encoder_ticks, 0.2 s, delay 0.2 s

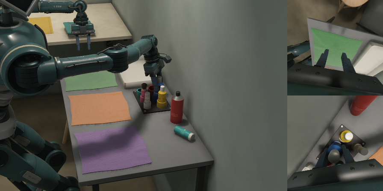R joints 89 4 -101 49 -99 83 -83, 620 -82 80, 17 -21 -96, -76 -64 1, 41. L joints 83 76 -84 100 -77 87 -77, 415 371 121, -5 -25 -97, 98 -17 -1, 42. Torso joints 317. Base. Camera -116 -1473 947, 37 78 -50, 91 -42 2
3063,2099,904,2611,921,2995,1098,41,2992,2913,1098,3183,1169,3039,1176,42,317,0,0,2048

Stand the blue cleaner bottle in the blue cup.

3062,2094,904,2600,924,2999,1091,56,2993,2913,1098,3183,1169,3039,1176,42,317,0,0,2048
